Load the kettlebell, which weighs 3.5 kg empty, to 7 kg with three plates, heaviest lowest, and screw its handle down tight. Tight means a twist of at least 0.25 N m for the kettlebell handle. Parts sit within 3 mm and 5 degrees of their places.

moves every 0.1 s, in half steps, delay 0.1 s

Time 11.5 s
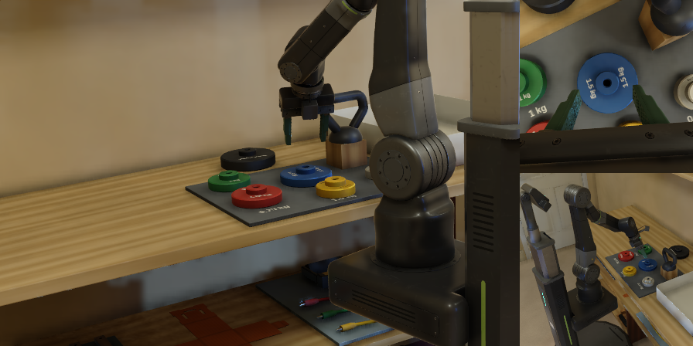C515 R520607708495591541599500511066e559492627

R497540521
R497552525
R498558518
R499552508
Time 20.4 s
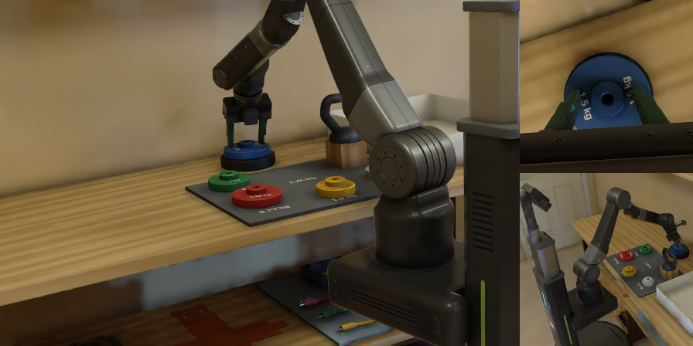C515 R487620766491591540597500523066e524513674

R502480498
R501462494500502500500
R502444488
R503442465
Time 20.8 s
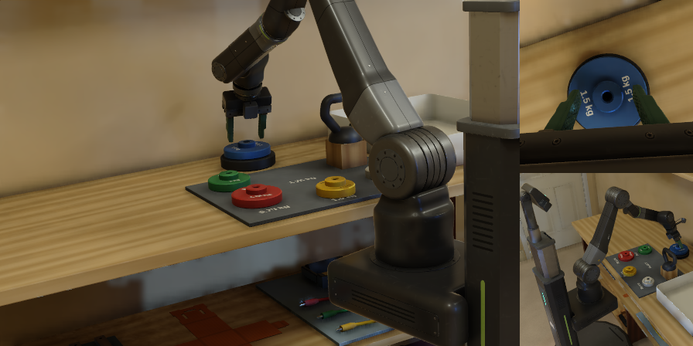C515 R487615765491591540598500522066e525511673

R507458430
R507478406500498500500
R510490398
R510498396498496500500
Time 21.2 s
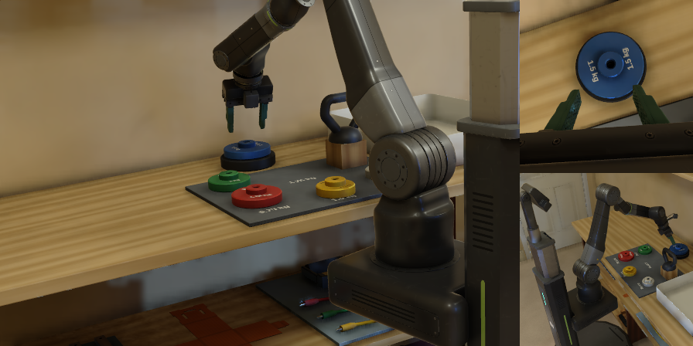C515 R488607747491591540597500523066e532502658

R508500394498494500500
R508500394498494500500
R510498396500494500500
R510498396500492500500
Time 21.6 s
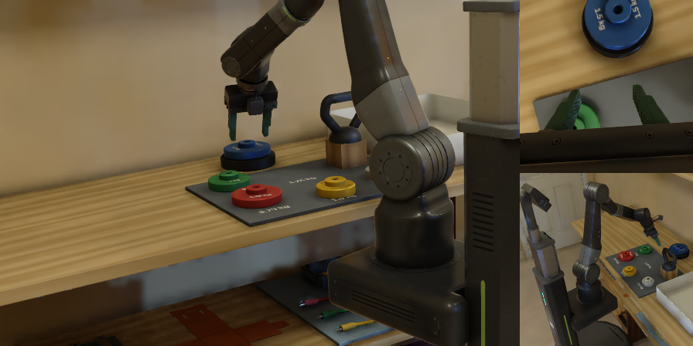C515 R490607725489591539596500527066e539496644

R508498396498492500500
R508500396498490500500
R510500396498488500500
R508498396498488500500
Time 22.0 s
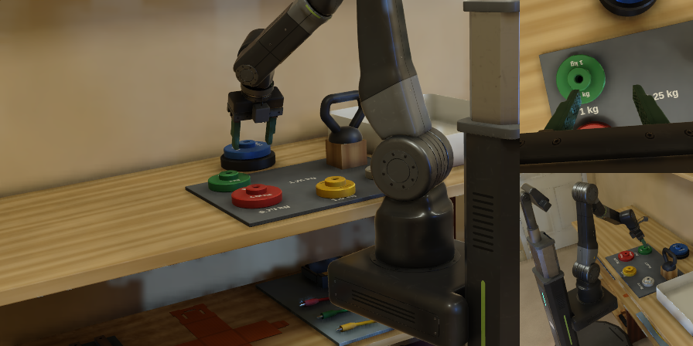C515 R491607706487591539594500533066e546494635

R508498396500486500500
R507500402500484500500
R506500412498486500500
R503500433498488500500
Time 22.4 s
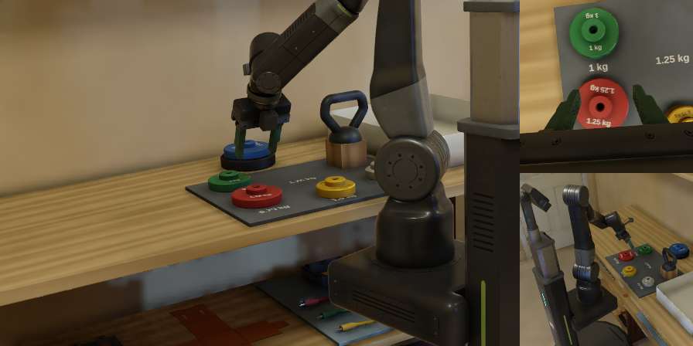C515 R493607682482591537590500543066e560492624

R502500455498490498500
R500500474
R500500488498498500500
R499500496
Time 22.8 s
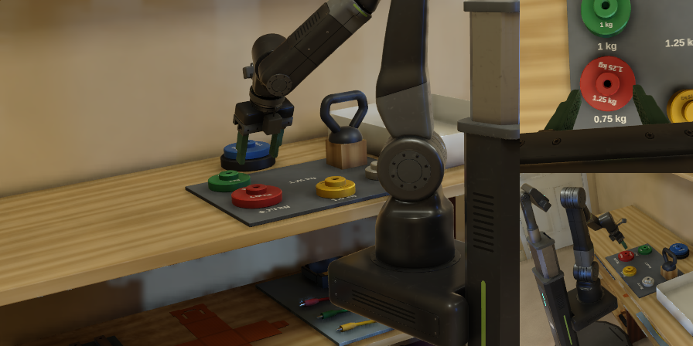C515 R493607675481591536588500547066e564492623

hold
hold
R500500500
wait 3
R500502502
hold
hold
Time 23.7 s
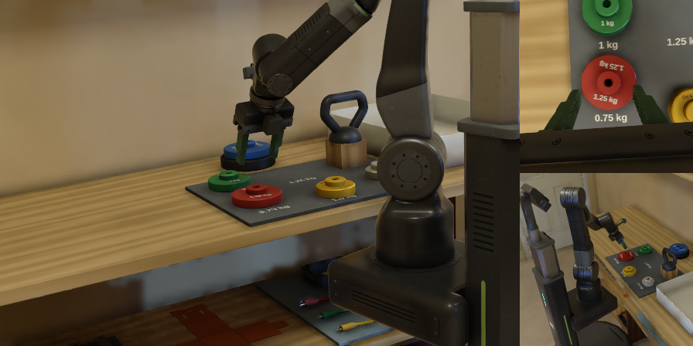C515 R493607675481592535588500547066e564492623

hold
R499510506
R496522513
R493540519
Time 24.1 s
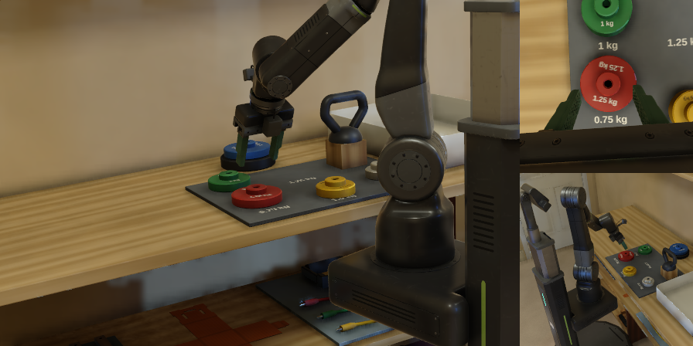C515 R492609677481592535588500547066e561492624

R491552521
R492556517
R495550511
R501540504
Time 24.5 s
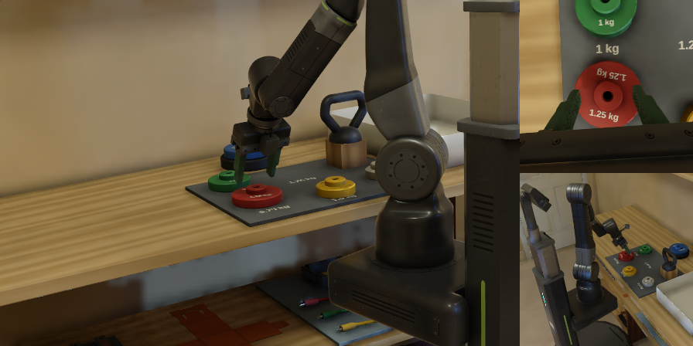C515 R491619680481592535588500547066e550493628

R502528500
R502514498
hold
R500500500500500500464
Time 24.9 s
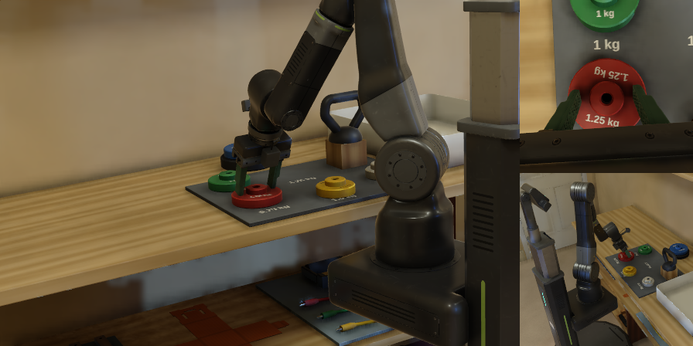C515 R491624680481592535588500548066e542494631

hold
hold
hold
hold
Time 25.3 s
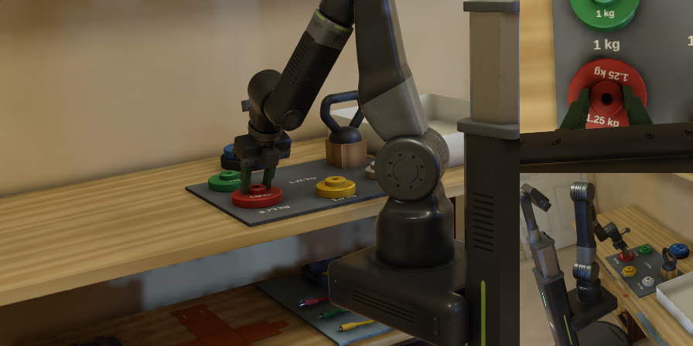C515 R491624680481592535588500547042e542494631

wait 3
R500486502
R501468504
R497438506502500502500
R496412515502502502500
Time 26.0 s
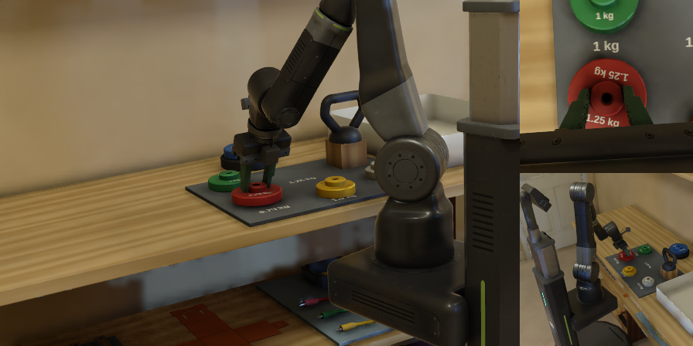C515 R491622681482592535588500547042e545494630

R486414544500508502500
R476434576500514502500
R469462599502516502500
R468480607502514502500
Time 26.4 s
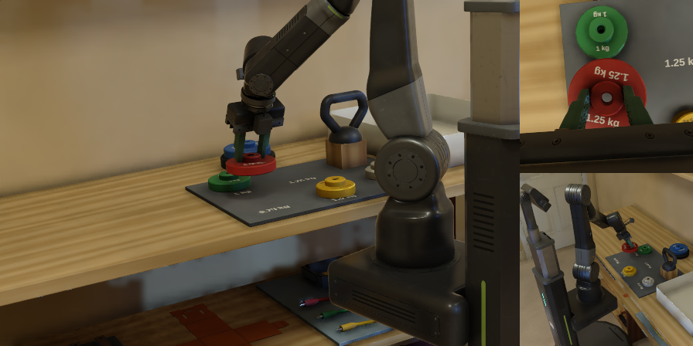C515 R488608689483592536591500542042e552492628

R469488609502514500500
R469486609502512500500
R468486607502512502500
R468486607502510502500
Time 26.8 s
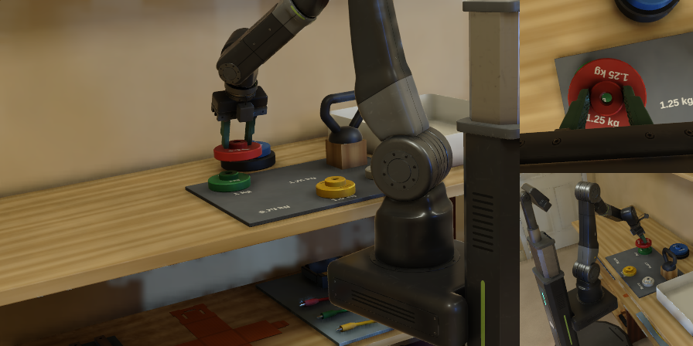C515 R482606712487592537594500533042e539495639

R468486607502510502500
R470484607502510502500
R473484599502508500500
R475486586502506500500
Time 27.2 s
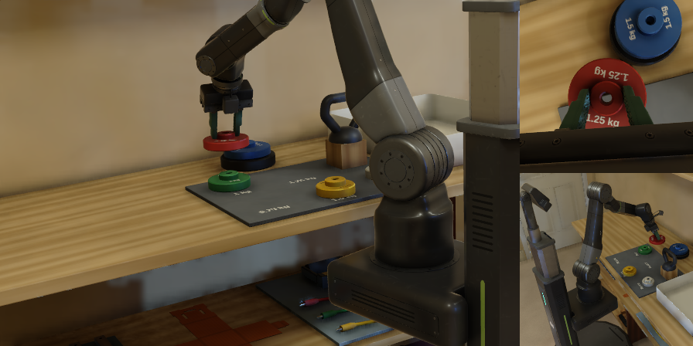C515 R475606735490592538597500526042e529501652

R482486563
R489488538502502502500
R497486519
R499488506
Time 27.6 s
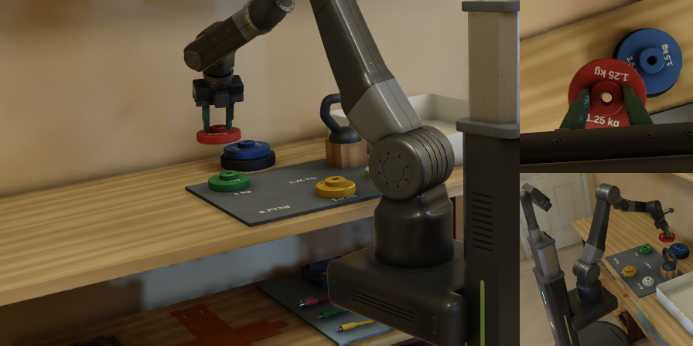C515 R471605749491592538597500523042e523507661

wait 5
R502490498
hold
hold
R511490505
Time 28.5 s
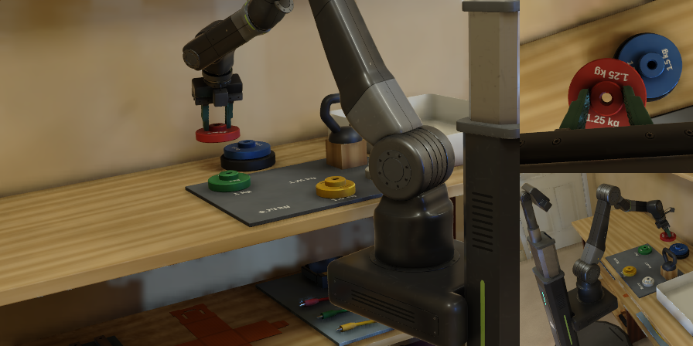C515 R471605750491592539597500523042e523507661

R520492513
R534494528
R546494538
R555494549
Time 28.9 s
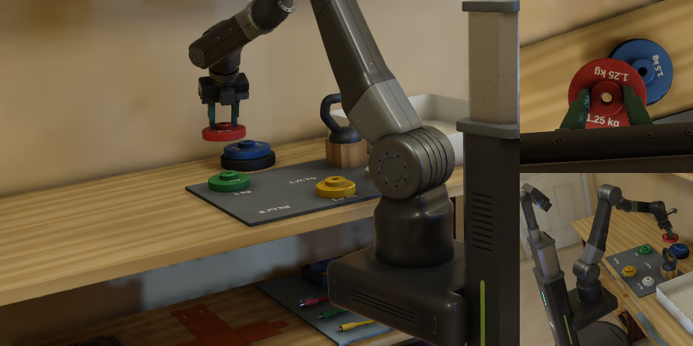C515 R477605756491592539597500523042e525507664

R560498552
R548512540
R532524524502502500500
R513526508
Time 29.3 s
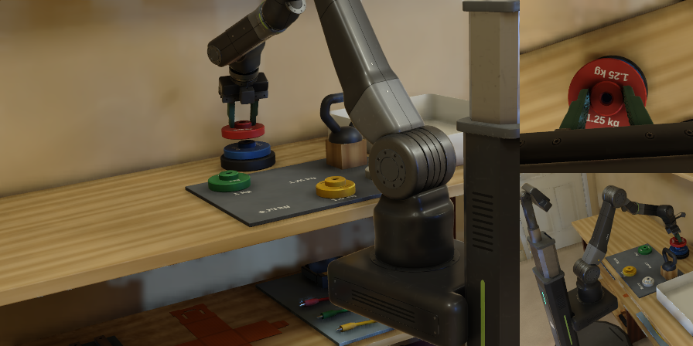C515 R487609765491592539597500523042e527509670

R504520499
R499514496
R501512496
hold
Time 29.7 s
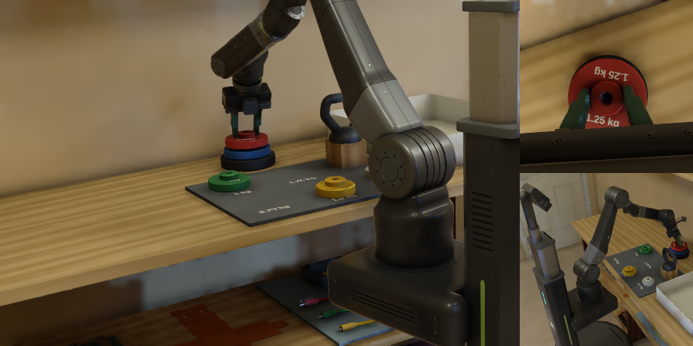C515 R487614766491592539597500522042e526511672

R501494496
hold
hold
R500500498500500500524
hold
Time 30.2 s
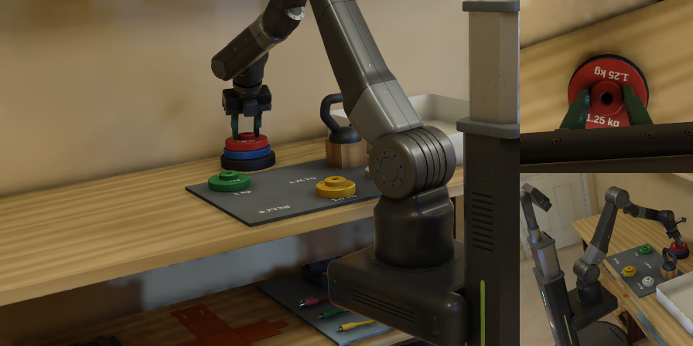C515 R487615766491591539597500522042e526511672

hold
hold
hold
hold
R502492498
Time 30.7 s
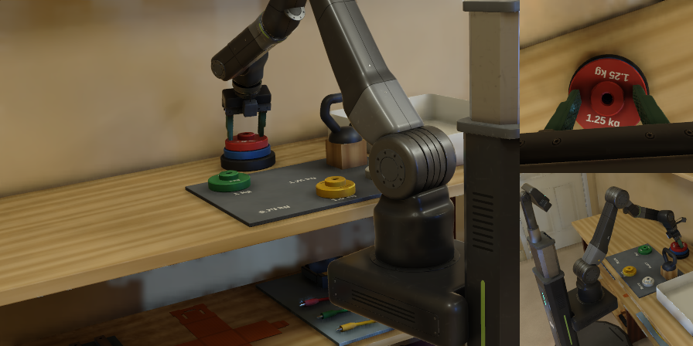C515 R487615766491591539597500522066e525511672

R502478498
R505458493500498500500
R510438484500496500500
R523442461500494500500
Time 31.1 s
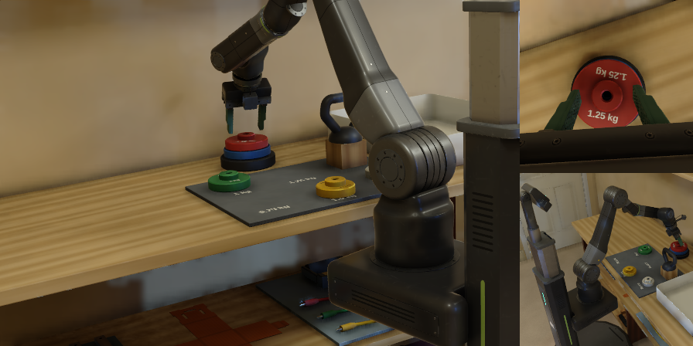C515 R488607764491592539597500524066e528508669

R539466430498492500500
R550490410498492500500
R555500404498492498500
R555504402498492498500
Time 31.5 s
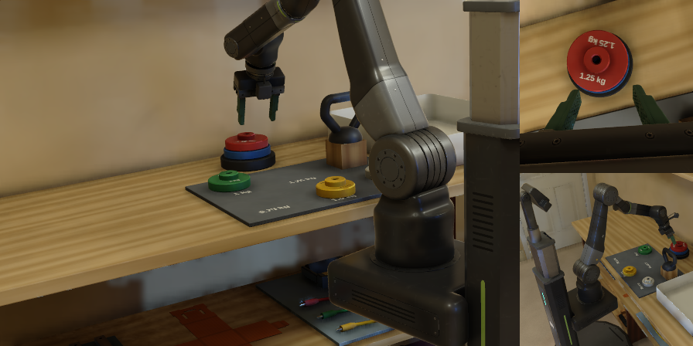C515 R496603750489592538596500528066e536502659

R555506402498494498500
R555504404498494500500
R555504404498494500500
R557504403498494498500
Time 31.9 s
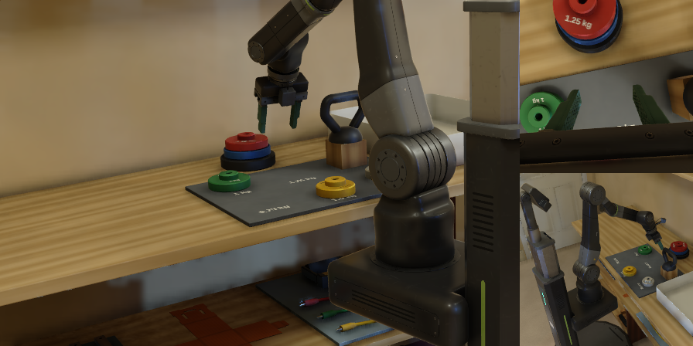C515 R507604729487592537594500533066e546495644

R555504402498492498500
R555504402498492498500
R555506404498494500500
R555506404498494500500
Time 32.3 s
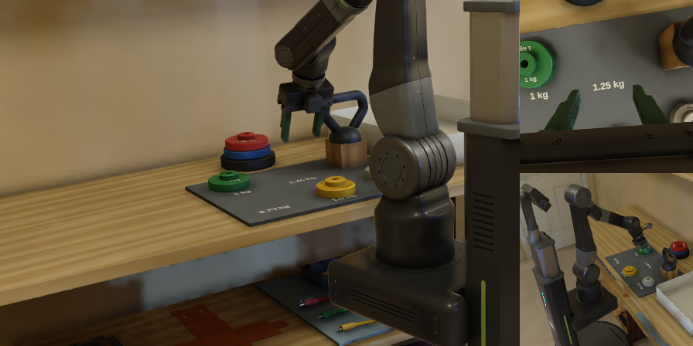C515 R519605708486593535592500538066e559492627

R555504404496494499500
R552504408496496499500
R545504419498496498500
R534504441
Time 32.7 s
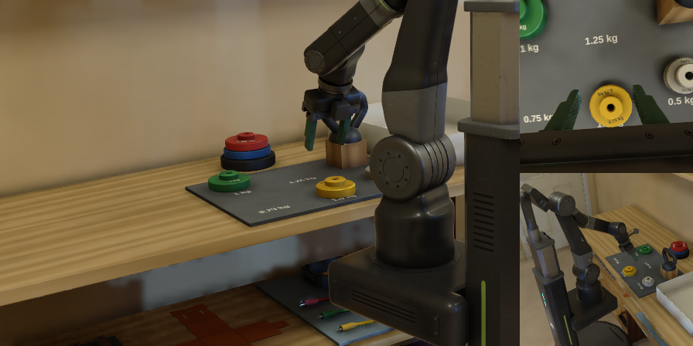C515 R530606688485593533591500542066e576493610

R514502472498498500500
hold
R498500502
hold
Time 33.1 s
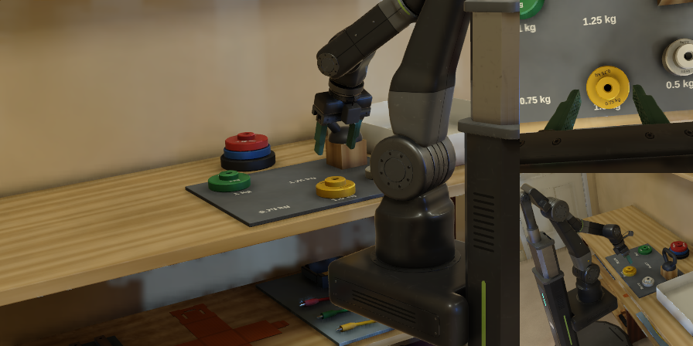C515 R534607682484593533590500543066e584496603

hold
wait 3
R498502502
hold
hold
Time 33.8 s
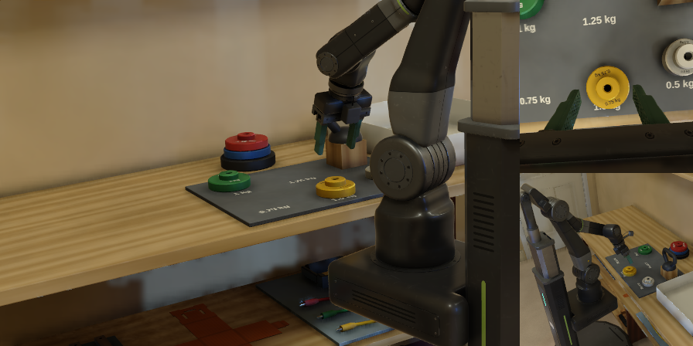C515 R533607683484593532590500543066e584495604

R498500500
hold
R498502500
R498512502
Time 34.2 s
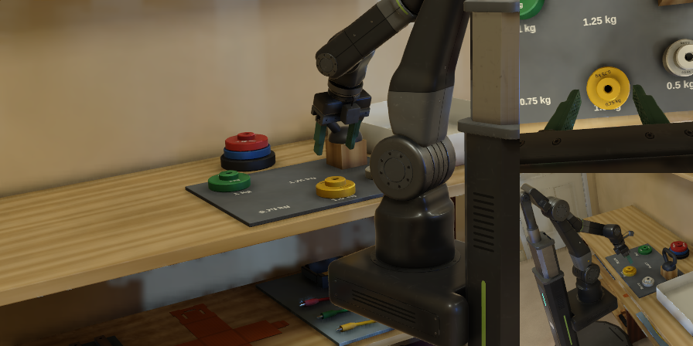C515 R533607683484593532590500543066e583495604

R499526504
R497544506
R497556508
R497556506
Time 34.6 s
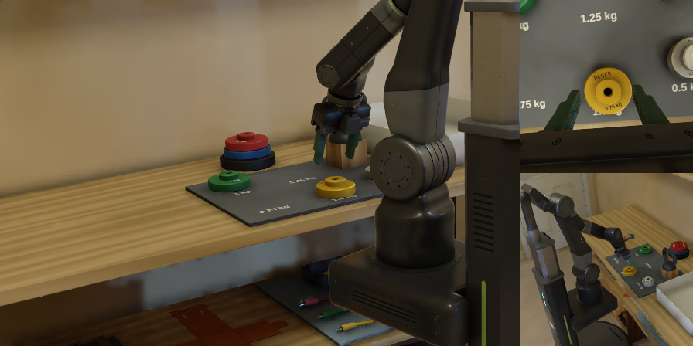C515 R533615684484593532590500543066e574493612

R499550504
R500540502502498500500
R500528500
R500514498500500500500
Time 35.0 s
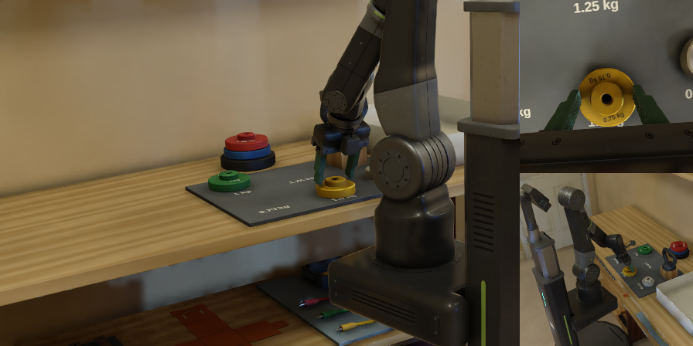C515 R533624684485593533590500544066e565492621

hold
R500502502
hold
hold
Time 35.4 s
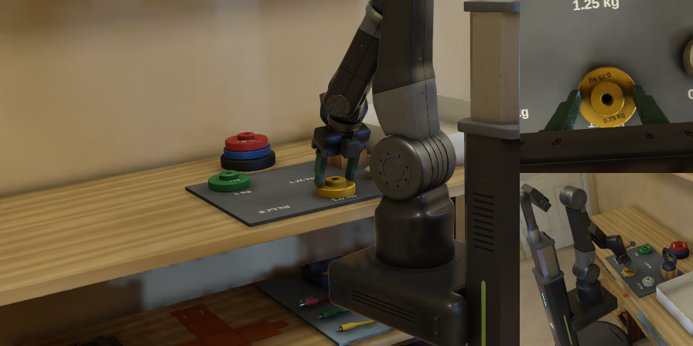C515 R532624684484593532590500543066e563492623

hold
hold
R500500500500500500464
hold
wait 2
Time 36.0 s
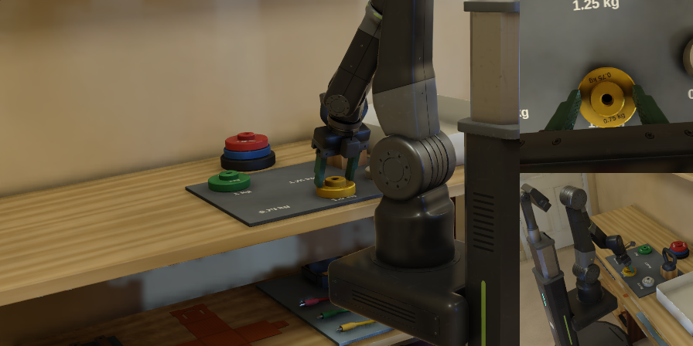C515 R532624684484593533590500543056e563492623

hold
hold
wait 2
R500488500
R500472502
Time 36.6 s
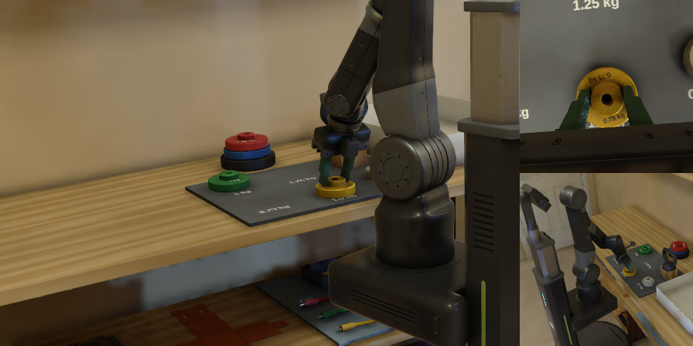C515 R533624684484593532590500543042e563492623

R499448504502502500500
R495426509502504500500
R486422530500506500500
R478430558500508502500
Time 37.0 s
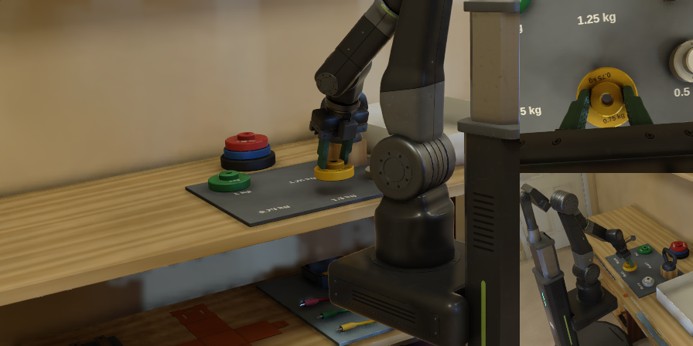C515 R532613686486593533591499542042e573493613

R469452583500510500500
R464472594500510500500
R461484596502508500500
R463484596502508500500
